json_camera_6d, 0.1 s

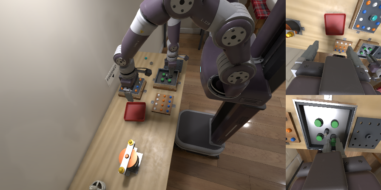R 198 -160 989, 12 58 80, 3 -81 58, 19. L -46 -19 713, 12 58 80, 27 -80 54, 94. Base. Camera 800, -12 -58 -80
{"right": {"position": [0.198, -0.160, 0.989], "rotation": [-0.993, 0.046, 0.110, 0.027, -0.811, 0.585], "gripper": 0.019}, "left": {"position": [-0.046, -0.019, 0.713], "rotation": [-0.953, -0.154, 0.260, 0.275, -0.798, 0.536], "gripper": 0.094}, "base": [0.000, 0.000, 0.000]}

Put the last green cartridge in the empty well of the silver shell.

{"right": {"position": [0.199, -0.156, 0.994], "rotation": [-0.993, 0.047, 0.111, 0.027, -0.811, 0.585], "gripper": 0.000}, "left": {"position": [-0.046, -0.019, 0.713], "rotation": [-0.953, -0.154, 0.260, 0.275, -0.798, 0.537], "gripper": 0.094}, "base": [0.000, 0.000, 0.000]}
